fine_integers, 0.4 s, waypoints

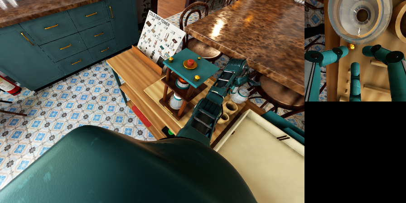R 733 -74 83, 16 -11 -98, -82 54 -19, 31, tips 0 -24 153, 21 12 153, -20 12 153. Base. Head 38 59. Camera 84 42 649, 41 32 -85, 62 -79 0
73306,-7387,8332,-14397,26799,-2640,3072,0,-2390,15280,2050,1184,15252,-2028,1171,15273,0,0,0,6646,10236

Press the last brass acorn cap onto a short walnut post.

75318,-7290,7056,-14198,26746,-2804,3114,0,-2409,15288,2057,1230,15263,-2038,1219,15284,1,0,3,6639,10236
